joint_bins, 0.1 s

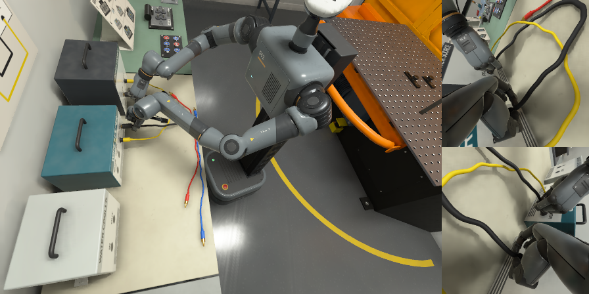R joints 14 53 -28 108 36 -57 -36, 593 -318 887, 38 -49 -78, 48 83 -28, 0, tips 17 34 107, 24 53 109, 6 45 63, -14 43 56. L joints 58 9 -59 67 51 -54 -46, 637 -136 889, 48 12 -87, 11 97 20, 0, tips 17 -33 107, 25 -54 109, 6 -45 63, -14 -42 56. Torso joints 701. Base. Camera 619 465 1719, -34 -39 -86, -90 39 18

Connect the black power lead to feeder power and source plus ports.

130 128 128 125 129 128 127 0 128 128 128 128 128 128 128 128 128 128 128 128 130 126 128 122 130 129 125 1 128 128 128 128 128 128 128 128 128 128 128 128 128 128 128 128
